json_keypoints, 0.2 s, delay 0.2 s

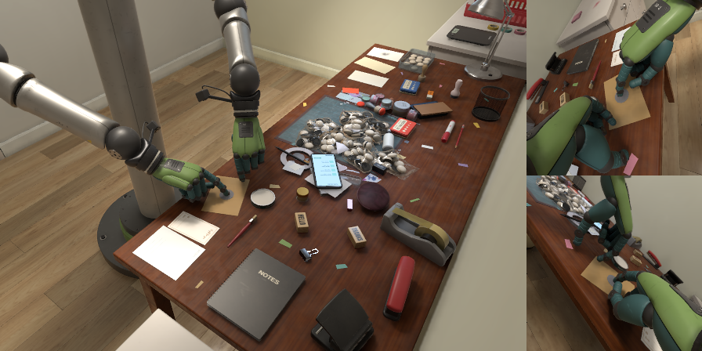R 545 -63 -8, 20 18 -96, 71 64 27, 0, tips 33 78 94, 29 110 121, 6 40 64, -10 38 59, -22 38 55. L 542 64 19, -9 6 -99, -82 56 11, 28, tips 15 -17 125, 15 -76 125, 6 -44 74, -10 -40 66, -21 -39 60. Camera 1168 -361 648, -59 47 -65, 62 79 0
{"right": {"points": [520.8, -85.0, 107.4, 538.1, -69.5, -10.7, 552.4, -56.6, -5.2], "thumb": [32.7, 78.3, 94.1], "index": [28.6, 110.2, 121.2], "middle": [5.5, 40.3, 64.1], "ring": [-10.1, 37.6, 58.6], "little": [-22.1, 37.8, 54.5]}, "left": {"points": [553.8, 56.1, 138.1, 522.9, 77.3, 21.6, 562.1, 50.3, 16.2], "thumb": [15.1, -16.8, 124.8], "index": [14.8, -76.1, 125.0], "middle": [6.0, -43.5, 74.3], "ring": [-9.5, -40.4, 66.2], "little": [-20.7, -39.3, 59.7]}}

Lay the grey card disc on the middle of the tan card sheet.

{"right": {"points": [521.0, -84.5, 110.6, 538.0, -69.3, -7.7, 552.3, -56.4, -2.3], "thumb": [33.1, 77.9, 94.8], "index": [27.6, 107.7, 122.1], "middle": [5.5, 39.9, 64.0], "ring": [-10.4, 37.8, 58.7], "little": [-21.6, 37.1, 54.7]}, "left": {"points": [553.9, 56.6, 139.5, 522.0, 78.5, 23.4, 561.9, 51.1, 17.5], "thumb": [15.2, -17.6, 124.4], "index": [14.8, -79.0, 126.1], "middle": [6.0, -43.8, 74.7], "ring": [-9.6, -40.8, 66.0], "little": [-21.2, -39.4, 59.6]}}
